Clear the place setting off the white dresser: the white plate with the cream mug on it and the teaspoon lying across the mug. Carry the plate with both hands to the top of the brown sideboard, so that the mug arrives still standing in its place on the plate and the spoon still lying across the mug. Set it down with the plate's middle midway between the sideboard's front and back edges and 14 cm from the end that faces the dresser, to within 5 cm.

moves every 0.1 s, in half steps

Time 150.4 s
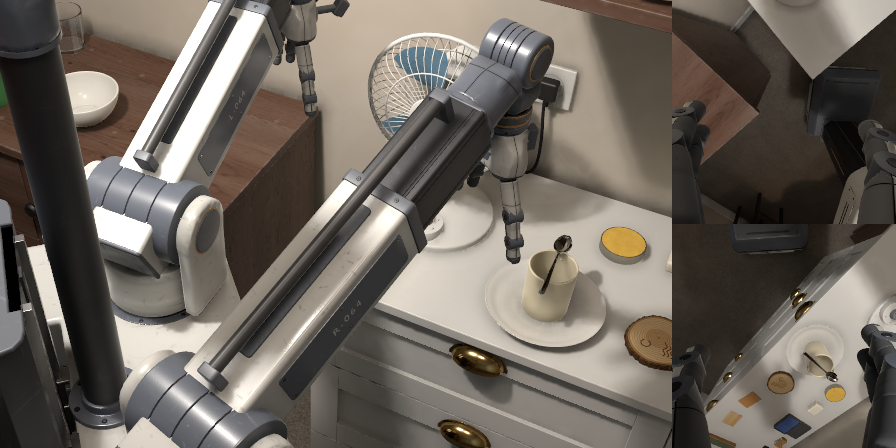C543 R557707479500600500469500595126t500425646i512574647m488574647e542657461 L492712559500600500531500405126t500575645i512426647m488426647e483661539

R500498498 L500498498
R498500498 L500500498
R498506498e500508500 L498506498e500510500
R498516498e500518500 L498516498e498518498
R500526498e500528500 L500524498e500528500
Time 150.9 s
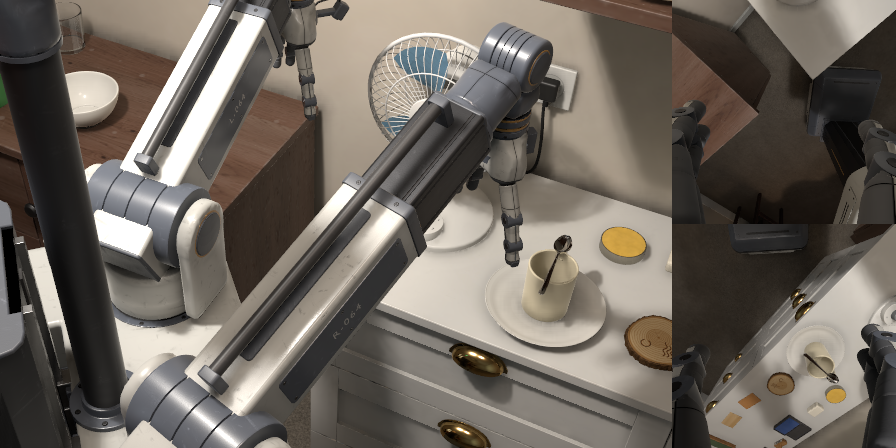C543 R557709479500600500469500595126t500425646i512574647m488574647e542659461 L492714559500600499531500405126t500575645i512426647m488426647e482663539

R500532498e500534500 L500532498e500534500
R500540498e500542500 L500540498e500542500
R498548498e500548500 L498548498e500550500
R498548498e498550500 L498548498e500548500
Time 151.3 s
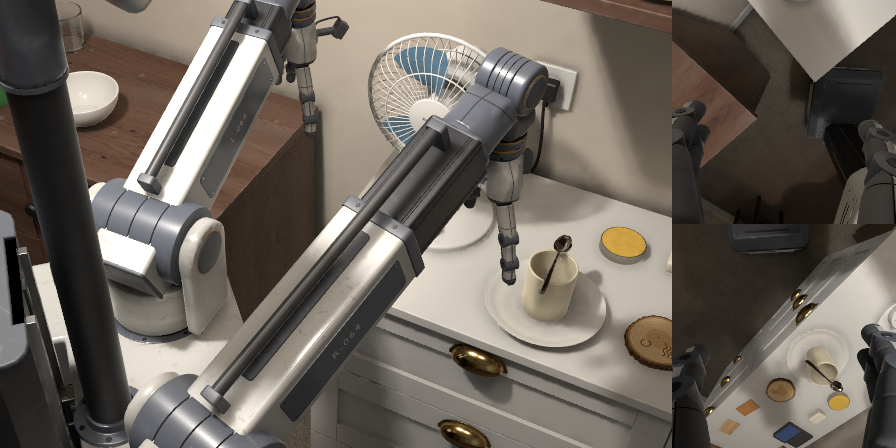C543 R557717479500600500469500595126t500425646i512574647m488574647e542667461 L492722559500600499531500405126t500575645i512426647m488426647e483672539

R500538500e500540500 L498538498e500540500
R500538500e500542500 L500538498e500540500
R500540498e500544500 L500540498e500542500
R498546498e500548498 L500544498e500546500
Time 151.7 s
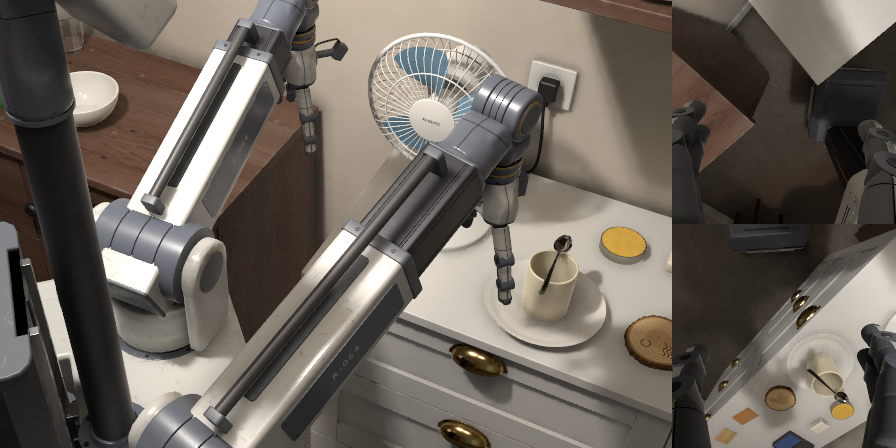C543 R557726479500600500469500595126t500425646i512574647m488574647e542677461 L492732559500600499531500405126t500575645i512426647m488426647e482681539

R498542498e500544500 L498540498e498544500
R498540498e500544500 L498540500e500542500
R500542498e500544500 L500542500e500544500
R500544498e500546500 L500544498e500546500
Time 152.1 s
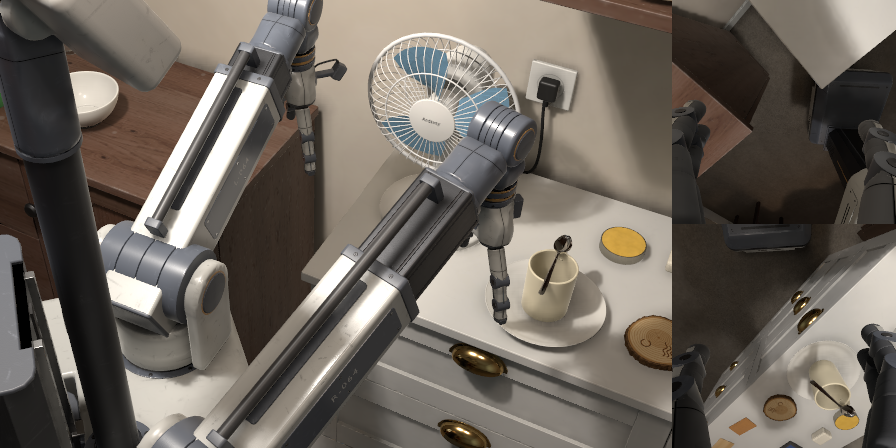C543 R557737479500600500469500595126t500425646i512574647m488574647e542686461 L492742559500600499531500405126t500575645i512426647m488426647e482691539

R500544498e500546500 L500544498e500546498
R500544498e500546500 L500544498e500546500
R500544498e500546500 L500544498e500546500
R500544498e500546500 L498542498e500544500
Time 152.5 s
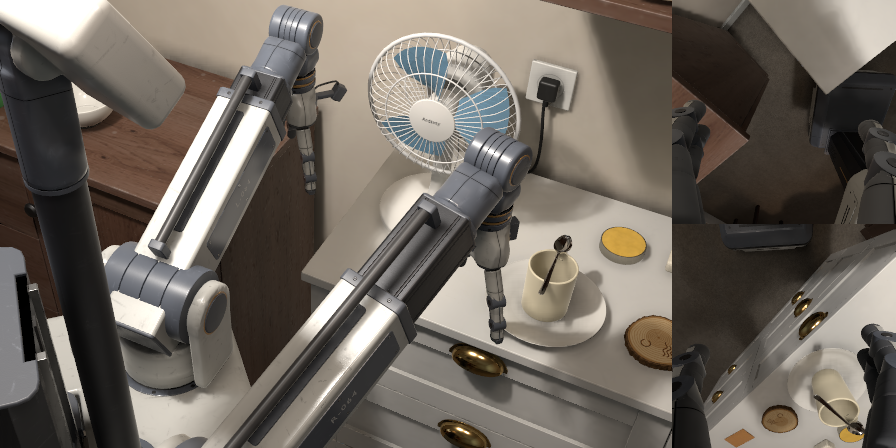C543 R557746479500600500469500595126t500425646i512574647m488574647e542696461 L492751559500600499531500405126t500575645i512426647m488426647e483701539

R498536498e500540500 L498536498e500538500
R498532500e500536500 L498532498e500536500
R498536500e500538500 L500536498e500538500
R500534498e500536500 L500532498e500536500
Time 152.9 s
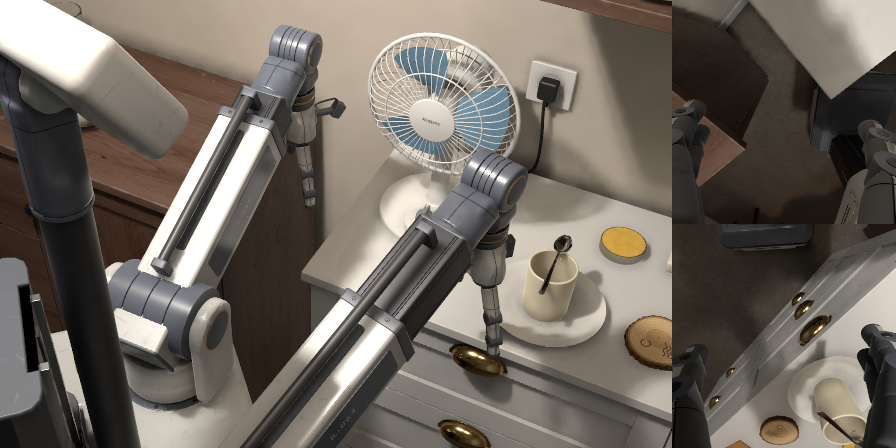C543 R557754479500600500469500595126t500425646i512574647m488574647e542704461 L492759559500600499531500405126t500575645i512426647m488426647e482709539

R500538498e500542500 L500538498e500540500
R500542498e500546500 L500542498e500546500
R498544498e500546500 L500544500e500546500
R498542498e500544500 L498540500e500544500
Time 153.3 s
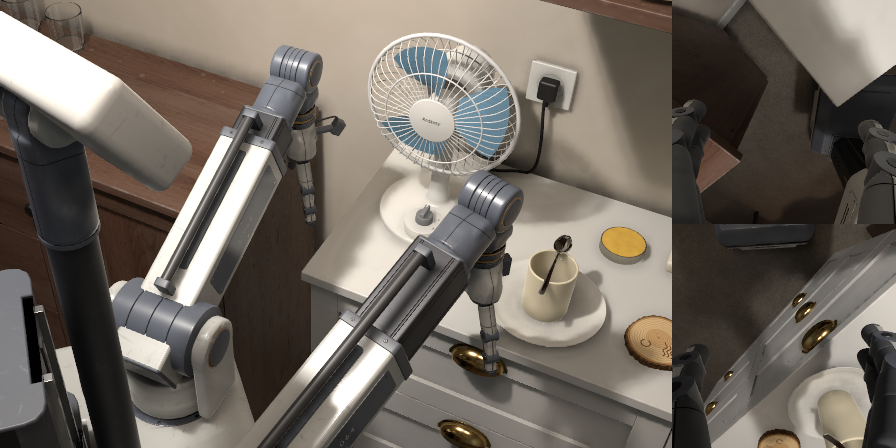C543 R557764479500600500469500595126t500425646i512574647m488574647e542713461 L492769559500600499531500405126t500575645i512426647m488426647e483718539

R500542500e500544500 L498542498e500544500
R500538500e500540500 L500538498e500542500
R500532498e500536500 L500532498e500536500
R498524498e500528500 L500522498e500526500
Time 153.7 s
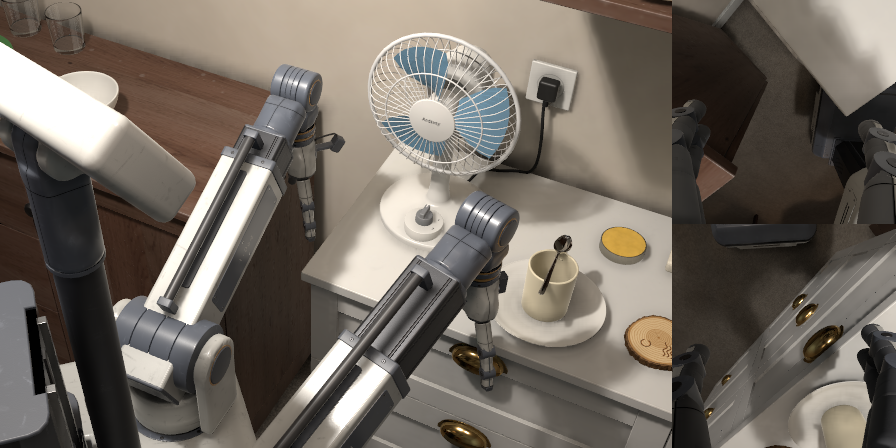C543 R557773479500600500469500595126t500425646i512574647m488574647e542722462 L492778559500600499531500405126t500575645i512426647m488426647e483726539

R500514498 L498514500
hold
hold
L500500498
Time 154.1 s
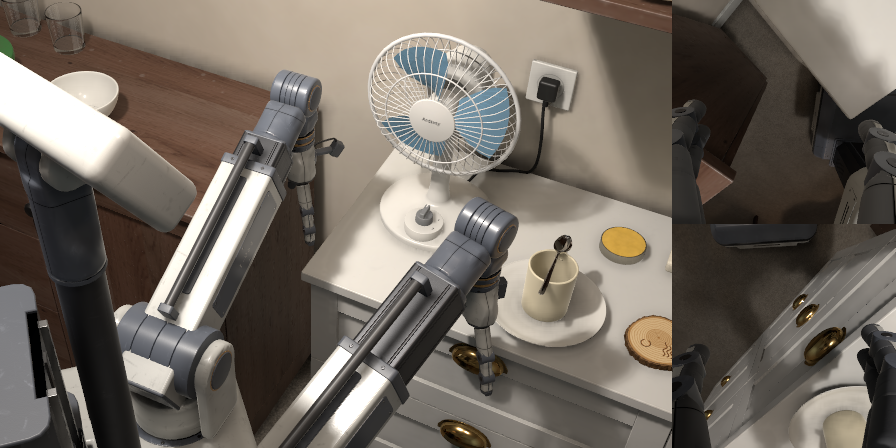C543 R557775479500600500469500595126t500425646i512574647m488574647e542724461 L492780559500600499531500405126t500575645i512426647m488426647e482728539

hold
L500498498
hold
R500500498502504500500 L504496496500504498500
R504500496502510502500 L510494494502508496500
R512502492504518502500 L520490489502516492500
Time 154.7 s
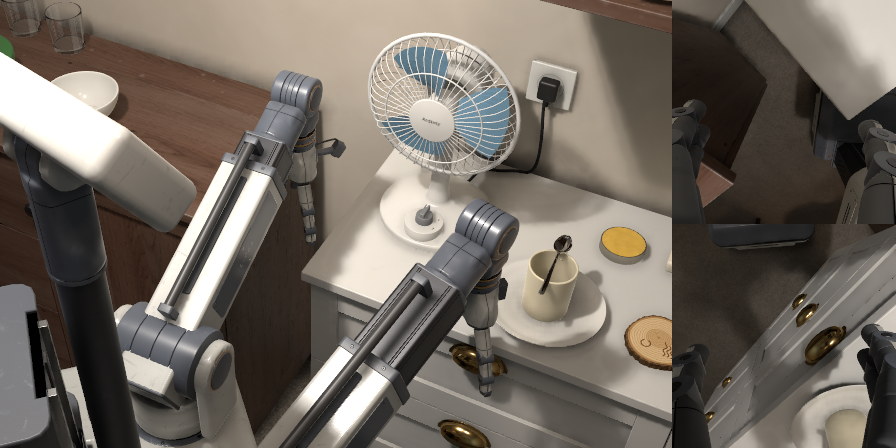C543 R558775479500600501471499596126t500425646i512574647m488574647e543724461 L493780559501600500529499404126t500575645i512426647m488426647e483728538

R518504490506526504500 L528488485504526488500
R524506489508536506500 L539484481506534484500
R528508487508544508500 L549480477507540480500
R532510483510548508500 L555478473507542478500
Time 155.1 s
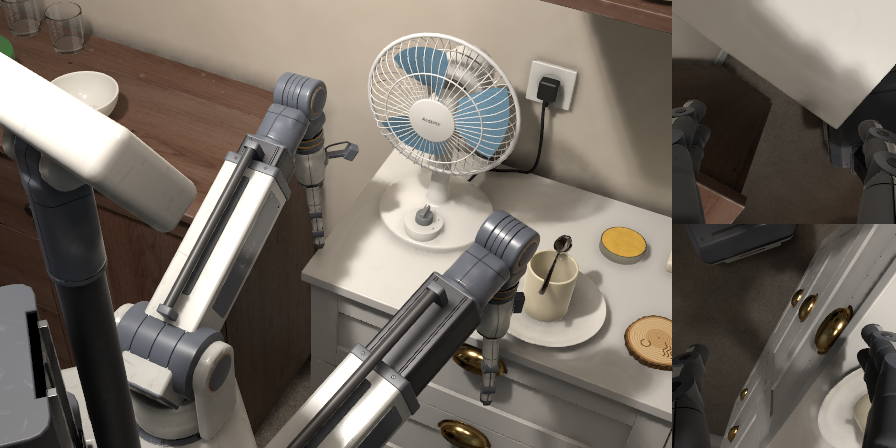C543 R563776477496600506497494600126t500425646i512574647m488574647e548725457 L502776555512599502505502400126t500575645i512426647m488426647e484726534

R534510483512548508500 L557480472509542478500
R534508485512548510500 L561480470509540476500
R534508487514548512500 L561480470509538476500
R538510489516548514500 L563480470509534476500
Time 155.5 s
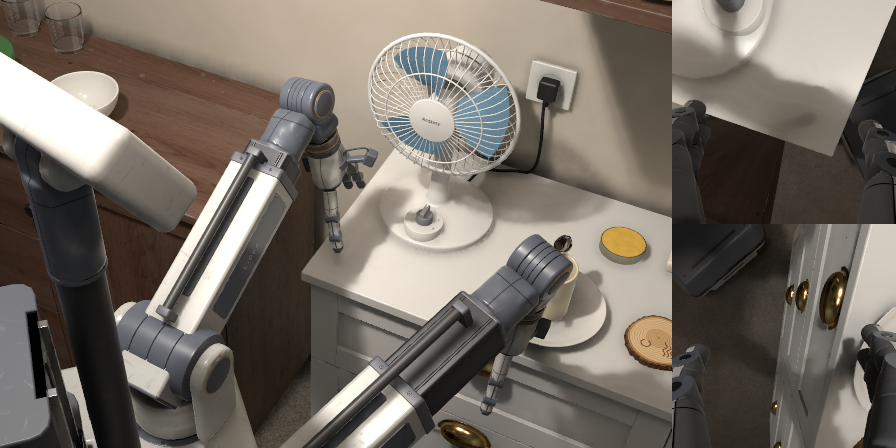C543 R570778475492598517532486594126t500425646i512574647m488574647e556728450 L515773550529596503477510403126t500575645i512426647m488426647e486725529

R538510489516546514500 L565482470507532476500
R540508491518546516500 L567486468505528476500
R540506495522544517500 L569488468503524476500
R544506499524542519500 L571490468501520476500
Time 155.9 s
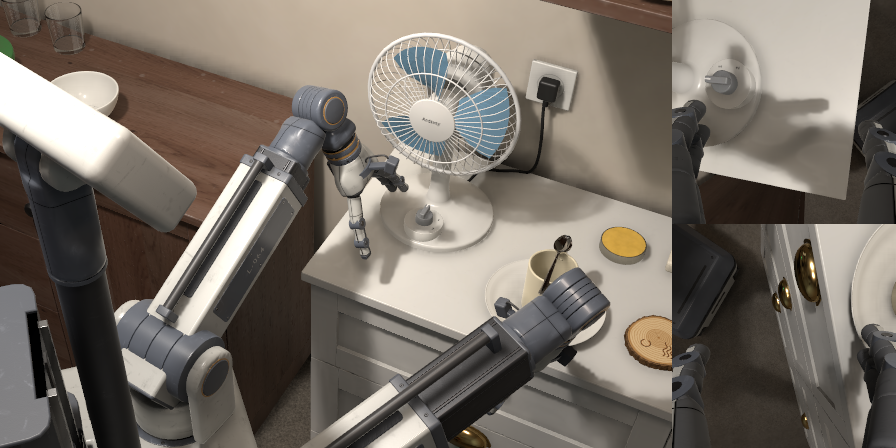C543 R579781474489594533563481575126t500425646i512574647m488574647e565732441 L530770543544590499460519411126t500575645i512426647m488426647e490726526

R544504505528538519500 L573492468499516476500
R546502511529536521500 L573496468495510478500
R544500515533532521500 L573500468489506478500
R543498521535528521500 L575506470485500480500
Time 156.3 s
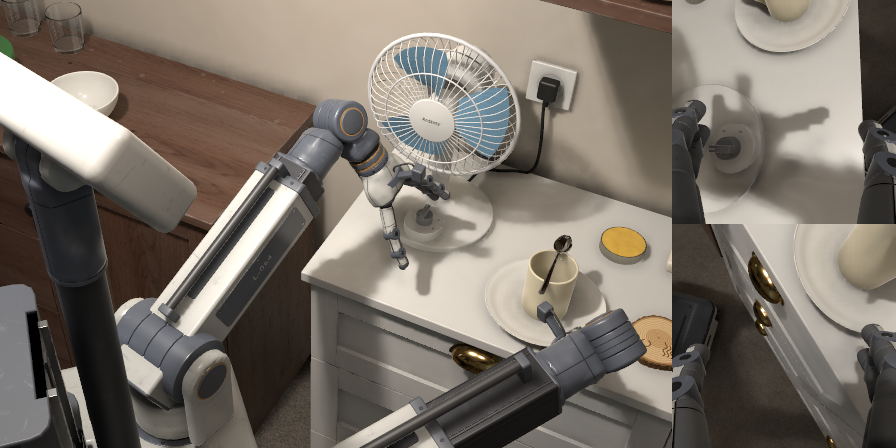C543 R588781477486583555583480552126t500425646i512574647m488574647e575738433 L546769537558581491455523413126t500575645i512426647m488426647e496729524

R543498525539526523500 L573512470482498484500
R541498531541522523500 L571518472480496485500
R537500535543516523500 L569524474480494487500
R531504537543512521500 L565528476480496491500
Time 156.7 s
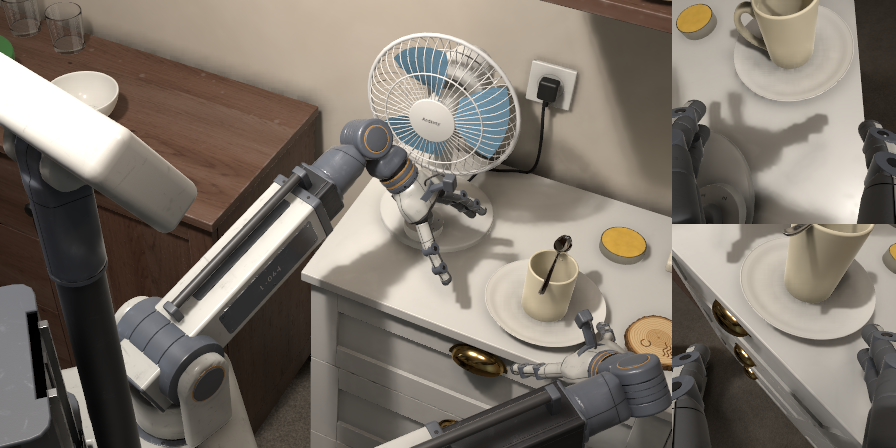C543 R597781484483560578593484533126t500425646i512574647m488574647e584748427 L562773531566573483460515410126t500575645i512426647m488426647e505736524

R527508537541510521500 L559530478482498494500
R519510533536508519500 L547528481486498496500
R511512526530504517500 L534524483492500496500
R506510518522502511500 L522514489496502498500
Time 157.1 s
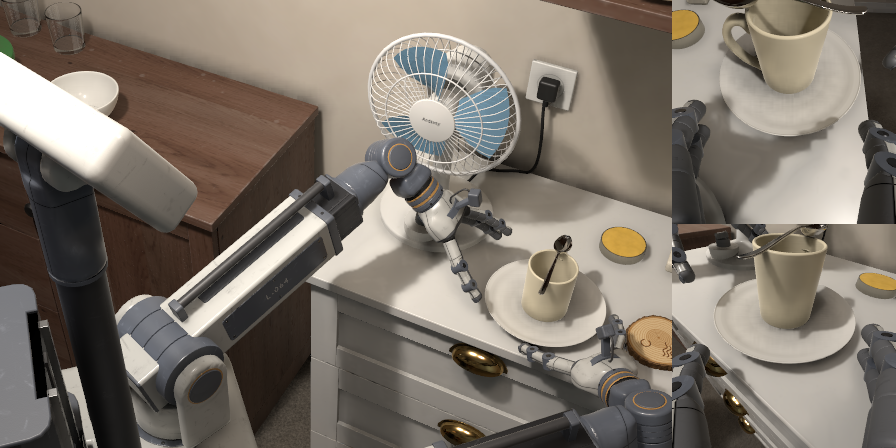C543 R601783491481536591597490524126t500425646i512574647m488574647e589762427 L572779527569568476461507408126t500575645i512426647m488426647e512743525

R502508512514502506500 L514508492498502498500
hold
L500500498
hold
hold
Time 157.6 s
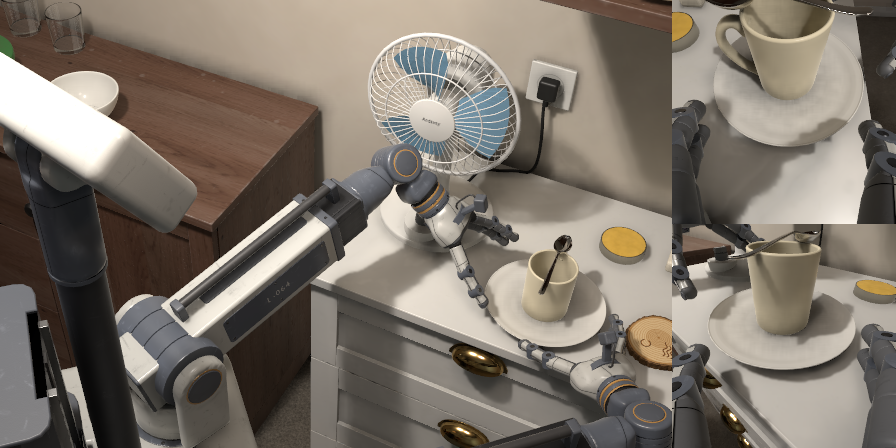C543 R602784493481529594597492523126t500425646i512574647m488574647e590766427 L574781526569568475461507408126t500575645i512426647m488426647e514744525

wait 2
R498496498 L498494498
R496494498 L496494498
hold
L498496500
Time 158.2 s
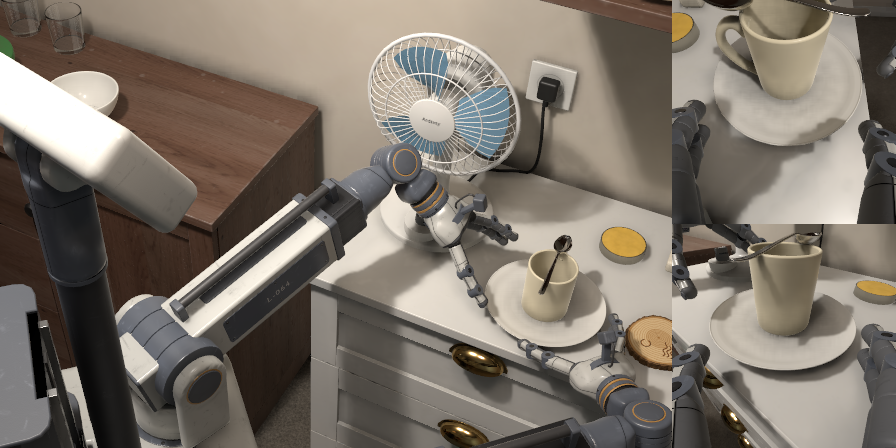C543 R601783493481530594597492523126t500425646i512574647m488574647e589766427 L574780526569568475461507408126t500575645i512426647m488426647e514744525

hold
hold
R498502502 L500504498
R498506506 L502512496
R498514510 L506526492
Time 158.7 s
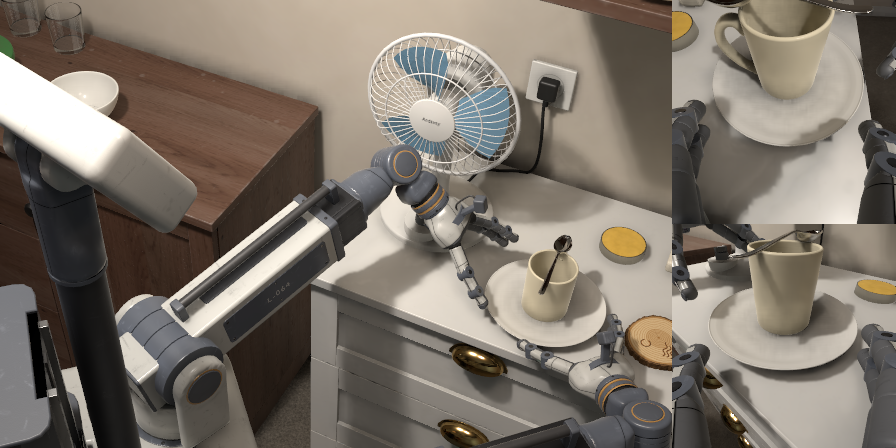C543 R601784494480530594597492523126t500425646i512574647m488574647e589767428 L575781526569568475461507408126t500575645i512426647m488426647e514745525

R498518512 L508534490
R498520514 L508536492
R498516514 L508530492
R496510512 L508522492
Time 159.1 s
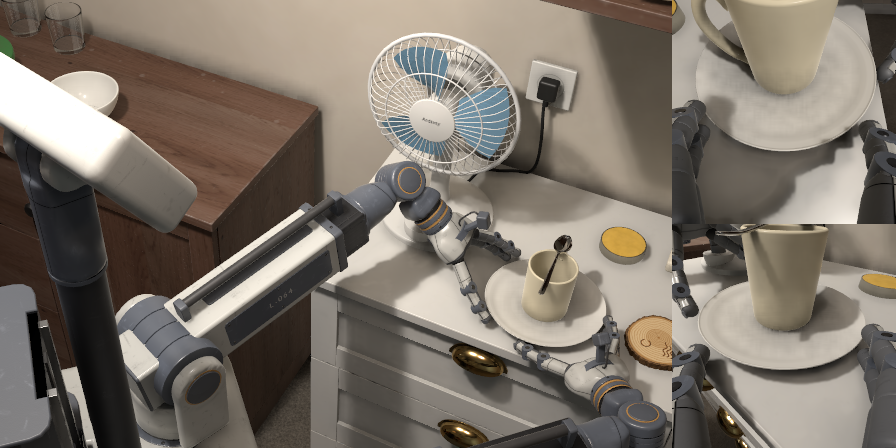C543 R601789497480529594597492523126t500425646i512574647m488574647e589770430 L577789524569568475461507408126t500575645i512426647m488426647e515751523

R496504510 L510514492
R496500512 L510506494
R494498512 L510500494
R494498510 L508498494
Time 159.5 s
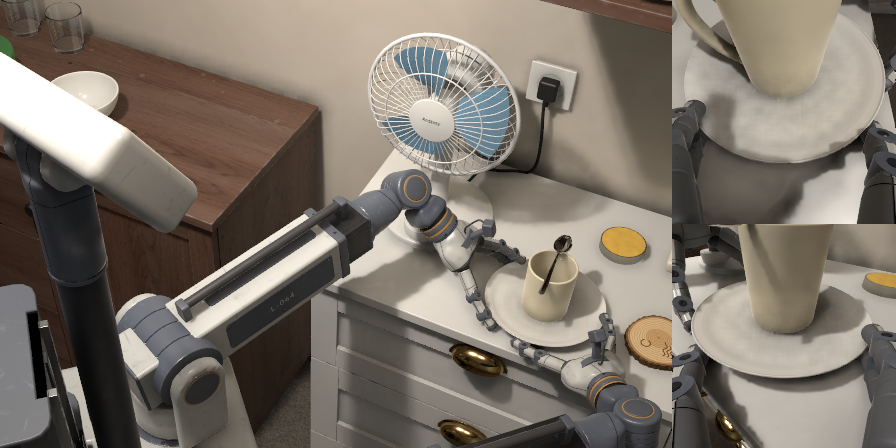C543 R600789499480529594597492523126t500425646i512574647m488574647e589771432 L579791523569568475461507408126t500575645i512426647m488426647e517753523

R496498508 L508496492
R496498508 L508496494
R496496506 L506496494
R496494504
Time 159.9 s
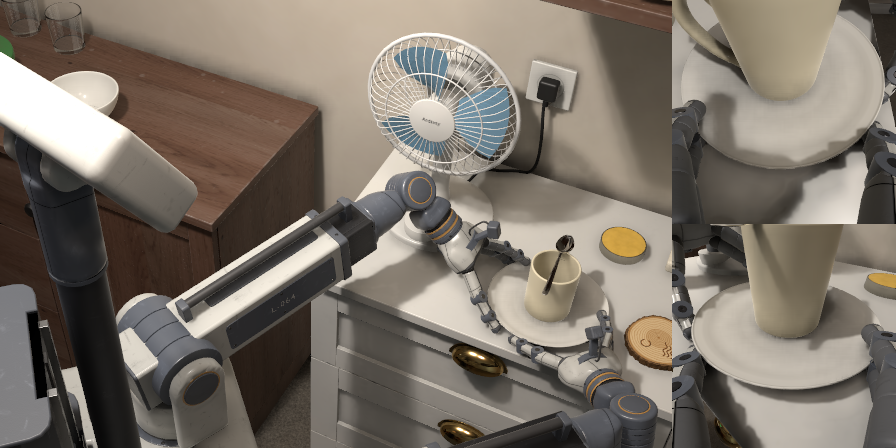C543 R600790501481530594597492522126t500425646i512574647m488577645e588771433 L581791522569568475461506408126t500576645i512426647m488425646e519753522

R496492502m500497501 L500494496
R496488502m500496502 L500488498m500502501
R496482502m500495502 L500482498
R496476502 L500476496m500503501
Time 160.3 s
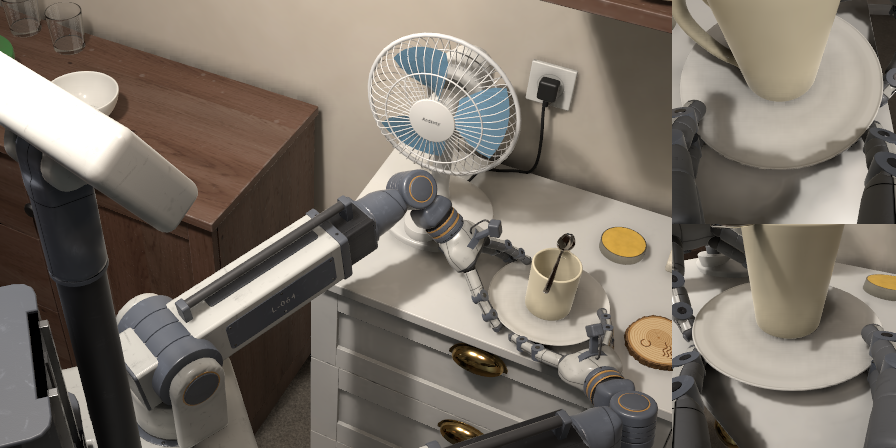C543 R600789501481530594597493522126t500425646i512574647m488577645e588770434 L581790522569568475461506408126t500576645i512426647m488424646e519751522

R496470500m500494503 L498472496t500499500
R496468500m500493503 L498470496t500499501m500504502
R496472500 L500472498m500505502
R496480502m500493503 L500480498t500499501
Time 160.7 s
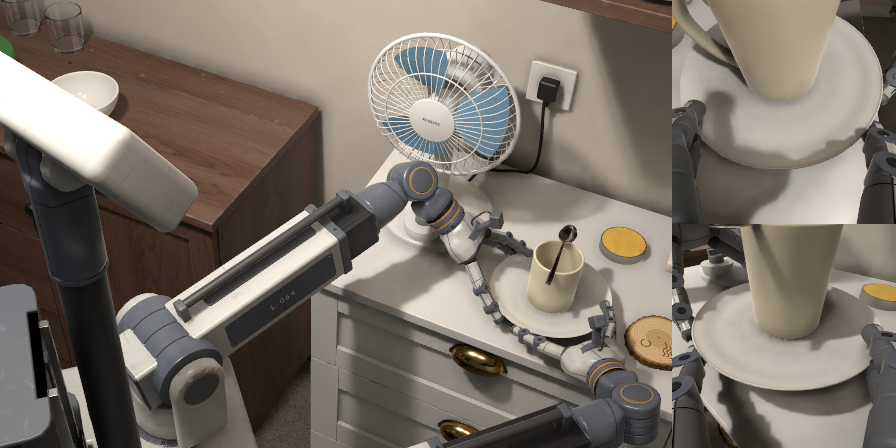C543 R600784501481530594597492522126t500425645i512574647m488576646e588766434 L581785522569568475461506408126t500576645i512426647m488424646e519748522

Rm500492503 Lt500498501m500505502
Lm500505502
Rm500492503
Rm500491503 Lt500497500m500506502
R492488502 L498490496
R488482502 L494484498
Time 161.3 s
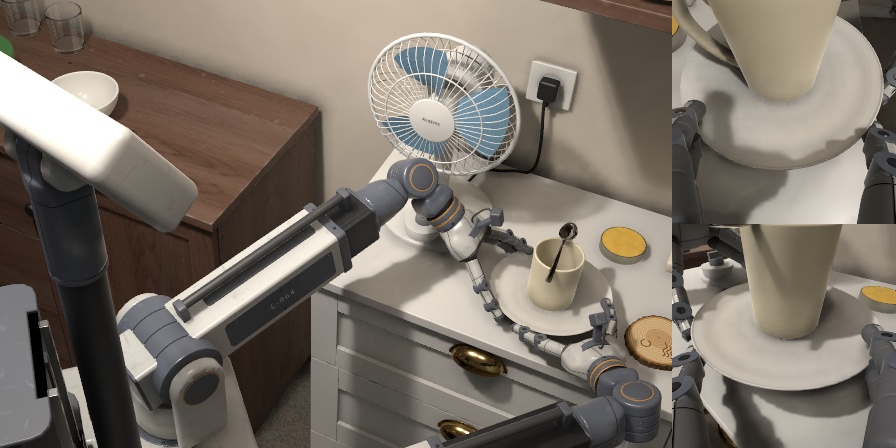C543 R600783501481530594597492522126t500424645i512574647m488575646e588765434 L581784522569568475461506408126t500575645i512426647m488425646e519747522

R482472506 L488472502500504500500
R476462509502500500500m500491503 L484462504t500498501m500506502
R464452513502502500500 L474452509502506498500
R450446517500504498500 L460448513502508498500m500507503
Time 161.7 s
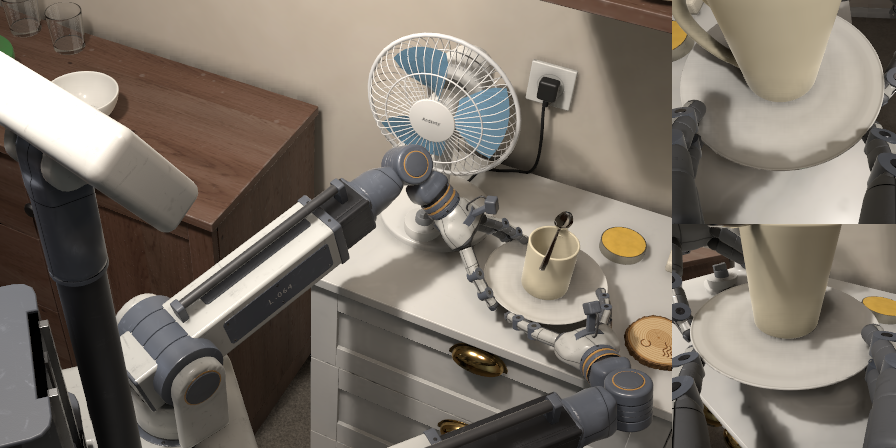C543 R596776502483529594598493520126t500424645i512574647m488574646e583760434 L577778524569568474460506409126t500575645i512426647m488425646e516742524

R431450522500504498500 L441452520500510500500
R415458528502504498500 L427458526500510500500m500507503
R403470533502506498500t500501501 L415472532500508500500t500498501m500508503
R397480535t500502501 L407482534502508498500
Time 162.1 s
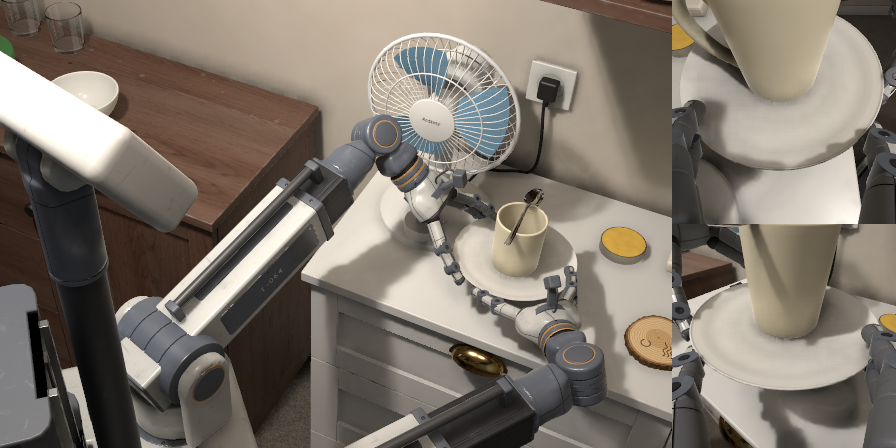C543 R583769506487529595598492516126t500424645i512574647m488574646e566754437 L565771528567568471456506411126t500575645i512426647m488425646e506736530

R395488537500502500500 L403490533
R395490537 L403492533m500508503
R397492539 L401494533
R401494541502494498500 L401496533500500500500m500508503
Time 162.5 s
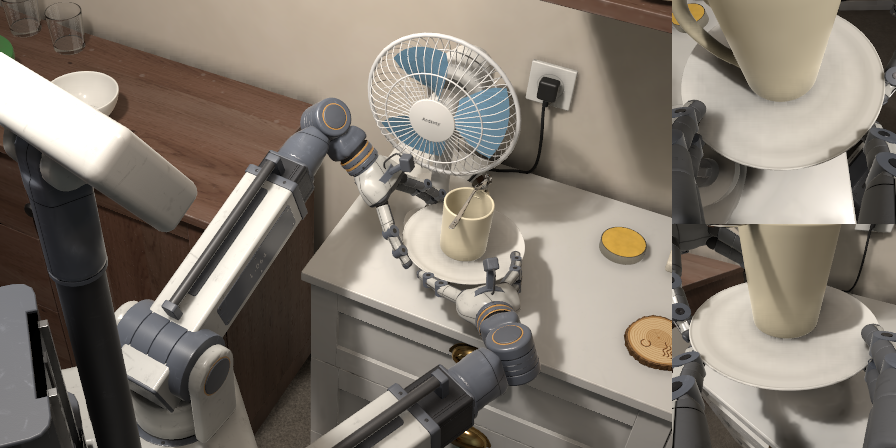C543 R560768514490530595599493513126t500424645i512574647m488574646e546753441 L543769537568567470454506412126t500575645i512426647m488425646e489736535

R403494545502492498500 L403496535500498502500
R405494547500490500500 L405496537502496502500m500509503
R407496552500488500500 L405496539502494500500t500498501
R410496556502486498500t500502500m500492503 L405496541502490500500t500498502
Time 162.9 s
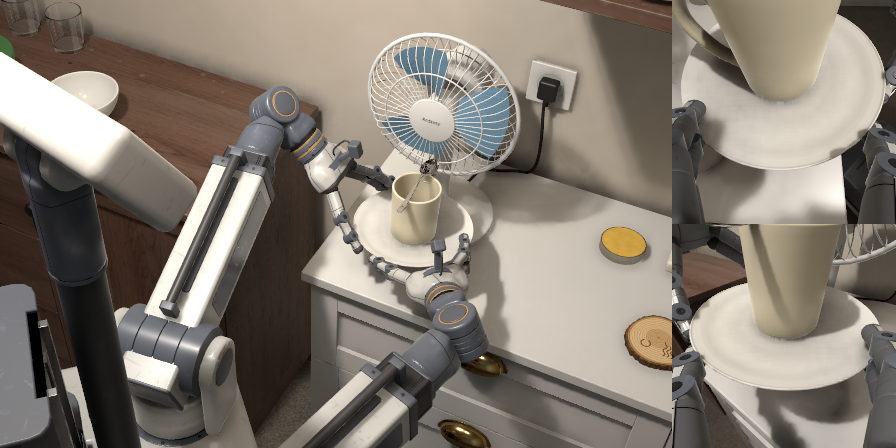C543 R540768524485530594598493518126t500425646i512574647m488574646e533754448 L522769545568568473458506410126t500575645i512426647m488426646e473736540

R414496560502484498500 L407496544502488500500
R416494562500484500500 L407496546500488500500m500508503
R418494566500482500500 L411496550500488500500
R420494570502482500500t500502501 L413496552502486500500
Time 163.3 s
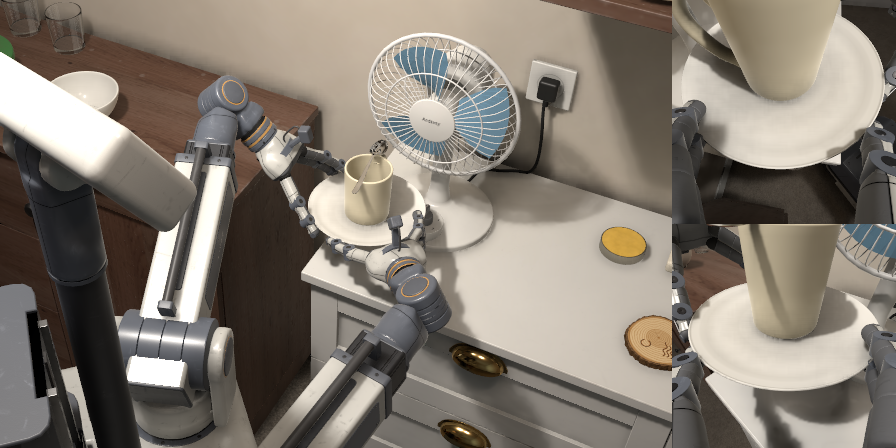C543 R523768536475530592596492528126t500425645i512574647m488574646e525753459 L503769556571567479467506406126t500576646i512426647m488426647e457736545

R422496574502480500500 L415496554502484500500t500497501
R424496576500480500500 L416496558502484500500
R426496580500480498500 L420496560502484500500
R428496582502482498500 L422496562502486502500
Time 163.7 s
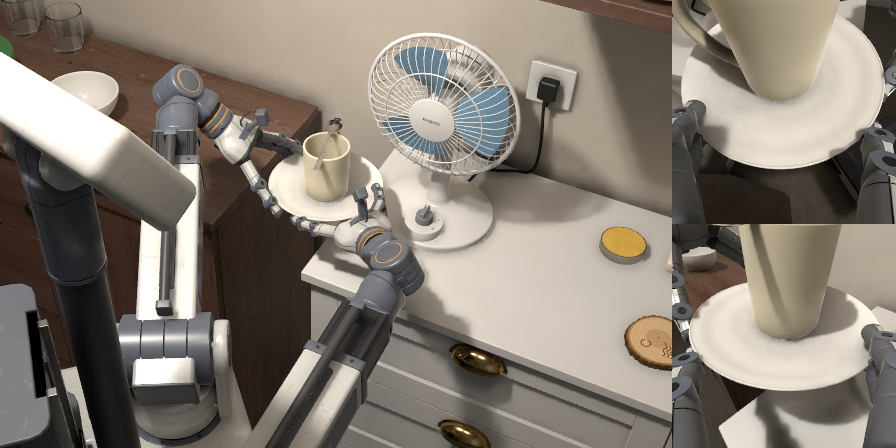C543 R508768551464530588591493540126t500425645i512574647m488574646e519753475 L485769569573567489479506402126t500575646i512426647m488426647e442735552

R430496582502482500500m500492504 L424496564502486502500t500497500
R432496582502482500500t500501501 L428496564502486500500
R432494582502484500500 L430496566502488500500t500498500
R432494584502486500500 L432496568500490500500m500507503
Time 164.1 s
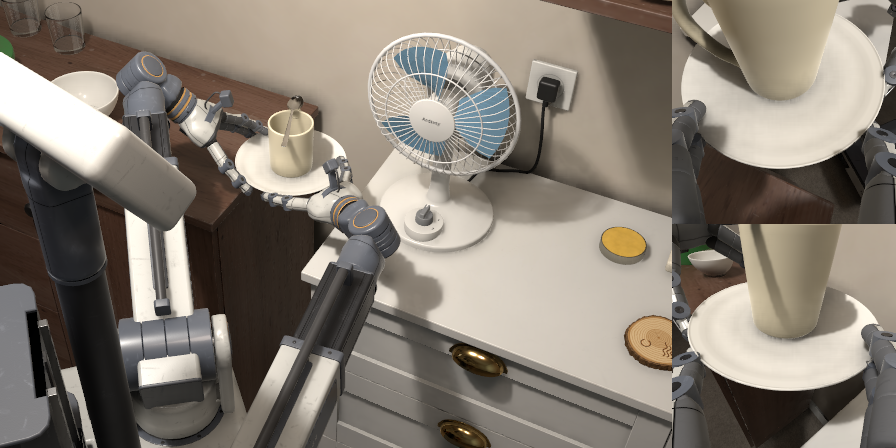C543 R494768568454529584586493550126t500425646i512574647m488574647e514753493 L469769583574568497490506401126t500573646i512426647m488427647e429735561

R432496584500486498500 L432496570502490500500
R432496584500488498500m500492502 L432496570502492500500t500500501
R430496584502490500500 L434496570502494500500t500501500
R430500582502492500500m500492502 L434498572502496500500
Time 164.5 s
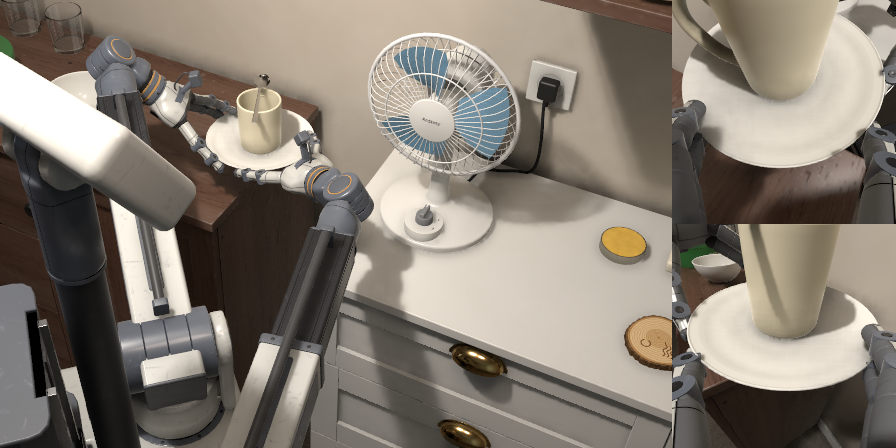C543 R482768583449530581583493555126t500425646i512574647m488574647e506753512 L457770596574567501496506400126t500574646i512426647m488427647e417734574

R430508580502494500500 L434506572502496500500
R430516574502496498500t500501500 L436514568m500506502
R438528562t500501500m500493502 L444530561
R447538551t500499500 L455540549
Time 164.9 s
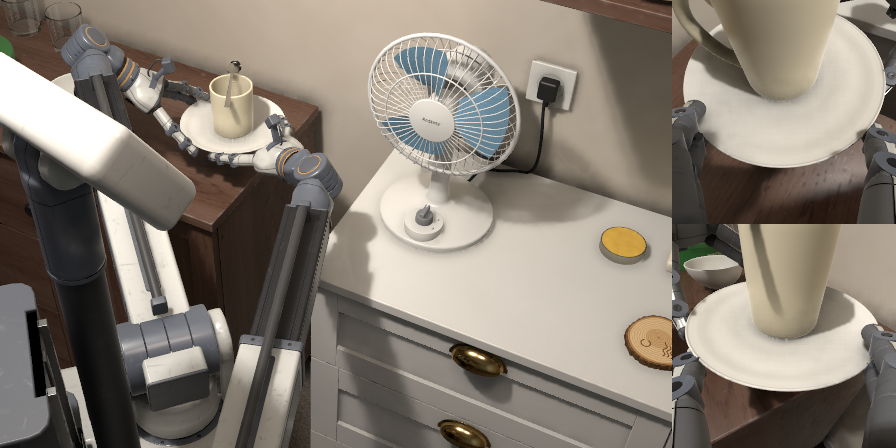C543 R467772601447530579581492558126t500426646i512574647m488573647e496756527 L441774613574567504500506400126t500575645i512426647m488428648e405737587

R459546537t500499500m500494502 L467548535
R469548525 L477546525502504500500m500504501
R478544517 L486542516
R482536512m500494502 L490536510m500503501
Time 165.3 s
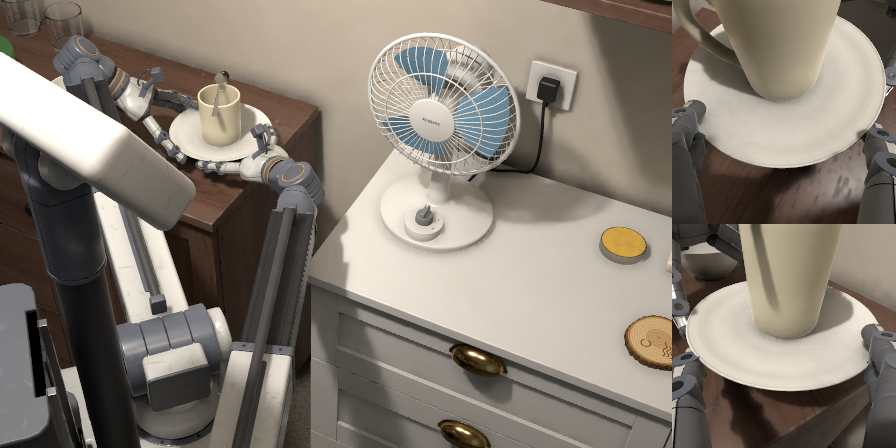C543 R461782607447529579581492557126t500425646i512574647m488573647e491765533 L436783619574567503499506400126t500575645i512426647m488428647e399745594

R486526506 L494528504
R490518502500500500500m500495502 L498520502m500503501
R494514500 L500514500m500502501
R494512500 L502510498
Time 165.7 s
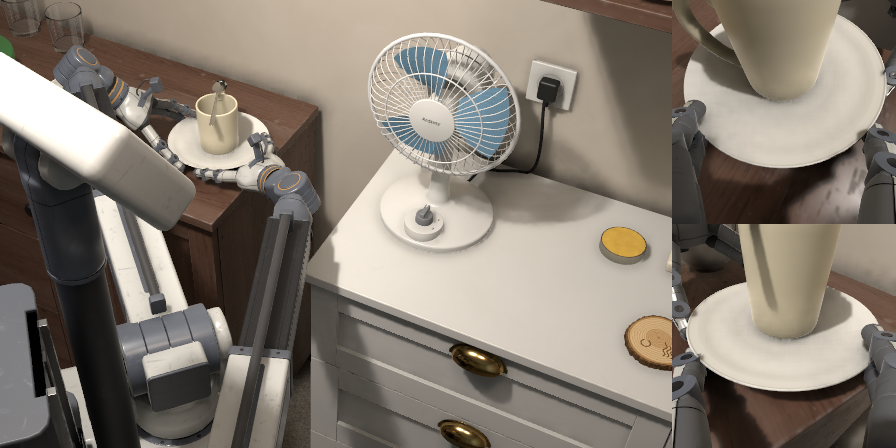C543 R460788608447530580582493557126t500425646i512574647m488573647e490770534 L434790620574567503498506400126t500575645i512426647m488428647e398750595

R496508500 L502508496
R496504498 L502504496m500502501
R496502498 L502502498t500499500
Rm500496502
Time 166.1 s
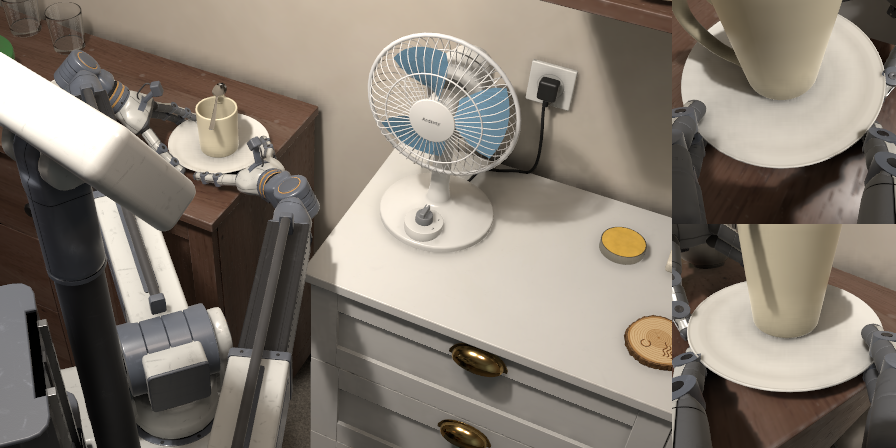C543 R459790608447529580582493557126t500425646i512574647m488573647e490772534 L434792620574567503498506400126t500575645i512426647m488427647e398752595

Lm500502500
Rt500500499 Lm500501500
Rm500496501 L500498498
R500498496t500500499 L496498498
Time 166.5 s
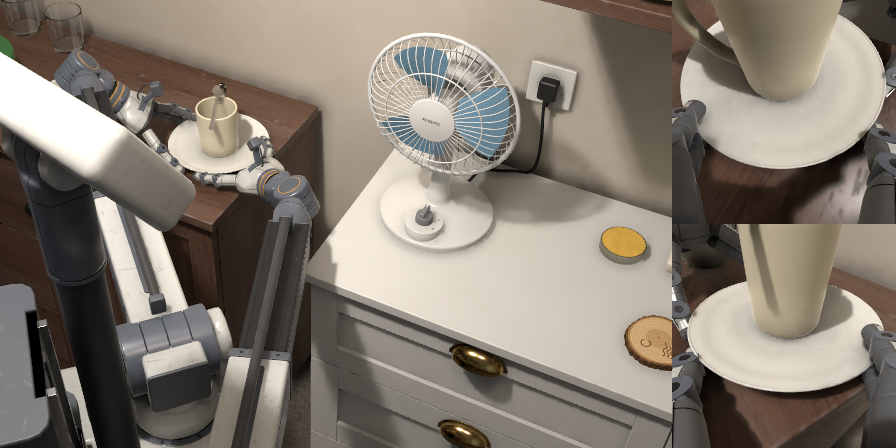C543 R459790608447529580582493557126t500425645i512574647m488573647e490772534 L434792620574567503498506400126t500575645i512426647m488427647e398752595

R504496492m500497501 L492496498
R508496488 L486496498t500499501m500500501
R510494484 L482494498t500499501m500499500
R510494482m500499500 L480494497t500500501
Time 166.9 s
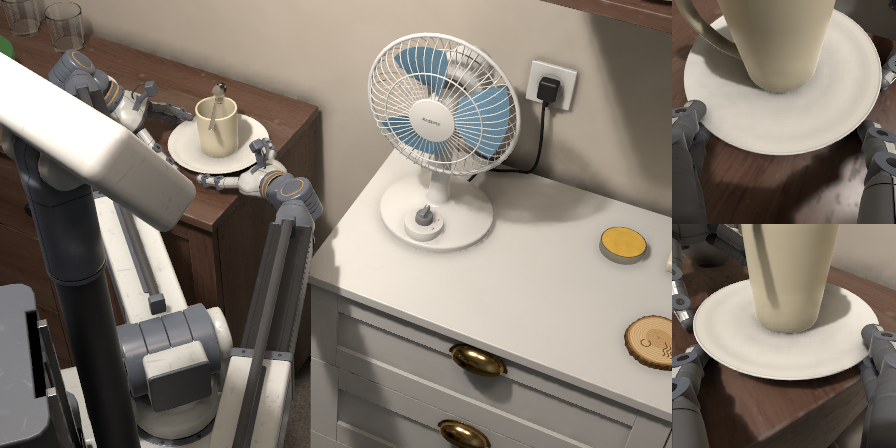C543 R461790606447530579582492557126t500425645i512574647m488571648e491772532 L431791620574567503498507400126t500574646i512426647m488427647e396751595

R513494480m500501499 L478494497t500501500
R517492476t500500501m500503499 L476488497500500502500
R521488471 L470478497
R527484457m500503499 L460462497502496502500
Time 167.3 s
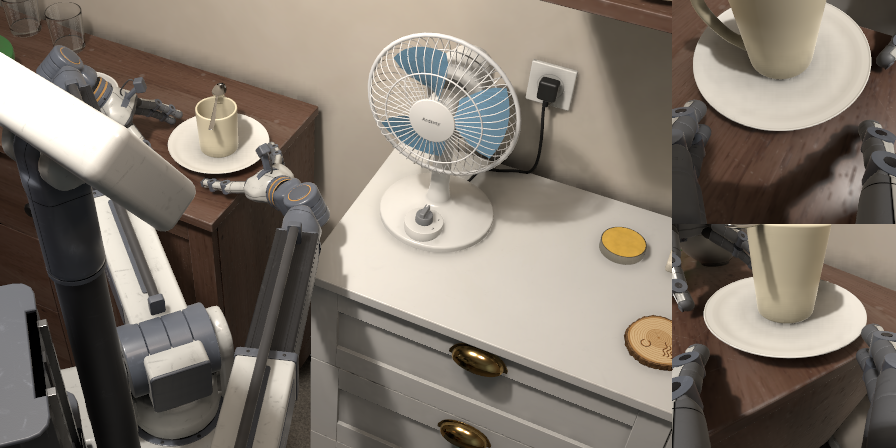C543 R464788600447530579582492557126t500425646i512574647m488573647e493771527 L425789620573568503498507400126t500575646i512426647m488427647e392749595

R533480447 L450448499502492504500
R537478445 L446444499502492506500
R533480449 L450450501502492506500
R525486463 L462462503502494504500
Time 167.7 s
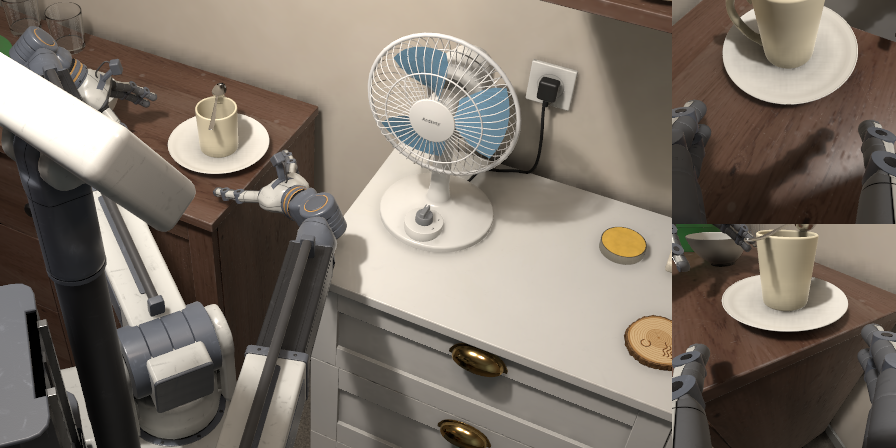C543 R472785590447530580582492557126t500425646i512574647m488574647e499767517 L414779620570571508504508400126t500575646i512426647m488426647e384740593

R517490476498500500500 L476474501502496502500
L490488500
hold
hold
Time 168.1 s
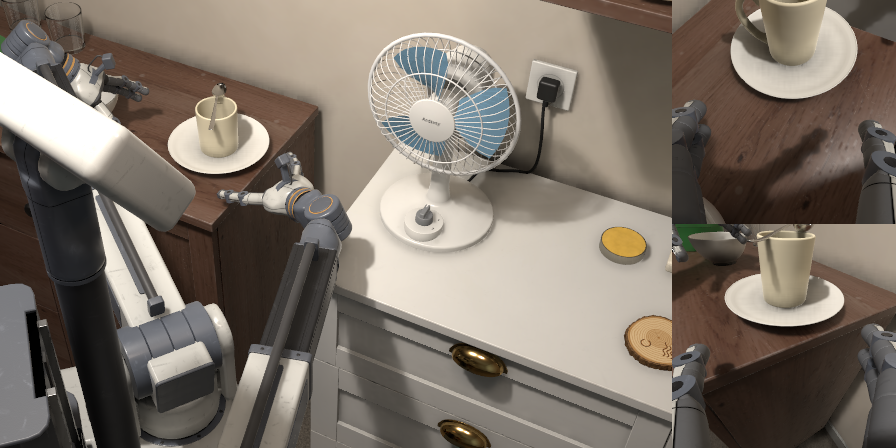C543 R473784588447530579582493557126t500425646i512574647m488574647e501766514 L412777620570571509505509400126t500575646i512426647m488426647e381737593

R500498498
hold
hold
R502498498
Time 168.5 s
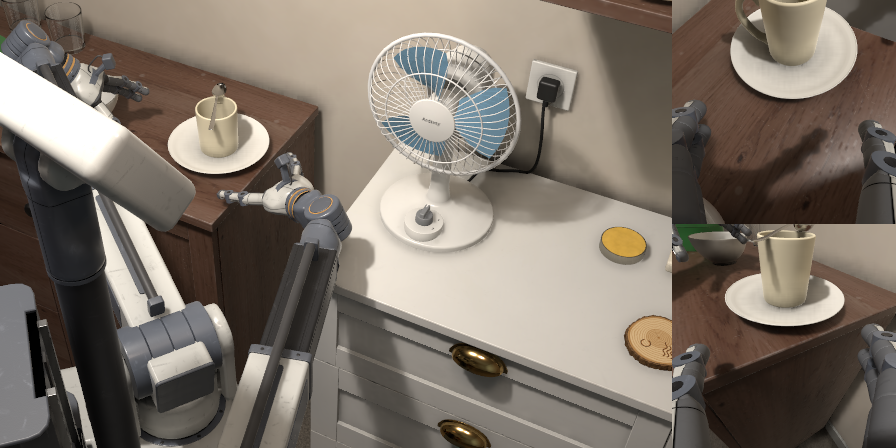C543 R473784588447530579582493557126t500425646i512574647m488574647e501766514 L412777620570571509505509400126t500575646i512426647m488426647e381737593

L502496498
